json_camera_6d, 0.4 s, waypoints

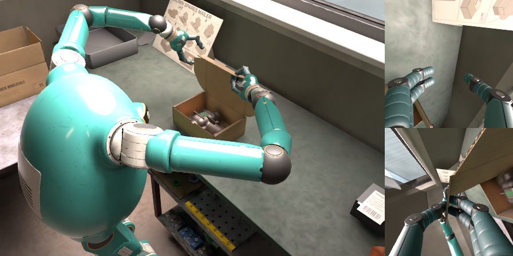R 161 -188 1311, -25 -48 84, -26 87 42, 0, tips 0 -9 145, 12 6 146, -12 3 146. L 18 -327 1596, 67 37 65, 54 -84 -7, 56, tips 0 37 146, 12 -36 146, -12 -36 147. Base. Camera 982, 0 -76 -64
{"right": {"position": [0.161, -0.188, 1.311], "rotation": [0.933, 0.116, 0.341, -0.261, 0.871, 0.417], "gripper": 0.000, "thumb": [0.000, -0.009, 0.145], "index": [0.012, 0.006, 0.146], "middle": [-0.012, 0.003, 0.146]}, "left": {"position": [0.018, -0.327, 1.596], "rotation": [-0.517, -0.396, 0.759, 0.538, -0.840, -0.072], "gripper": 0.056, "thumb": [0.000, 0.037, 0.146], "index": [0.012, -0.036, 0.146], "middle": [-0.012, -0.036, 0.147]}, "base": [0.000, 0.000, 0.000]}

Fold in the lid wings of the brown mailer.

{"right": {"position": [0.163, -0.164, 1.329], "rotation": [0.958, -0.286, 0.029, 0.167, 0.636, 0.753], "gripper": 0.000, "thumb": [0.000, 0.021, 0.125], "index": [0.012, -0.020, 0.131], "middle": [-0.012, -0.016, 0.135]}, "left": {"position": [0.018, -0.328, 1.596], "rotation": [-0.517, -0.396, 0.759, 0.537, -0.840, -0.072], "gripper": 0.057, "thumb": [0.000, 0.037, 0.146], "index": [0.012, -0.036, 0.146], "middle": [-0.012, -0.036, 0.147]}, "base": [0.000, 0.000, 0.000]}
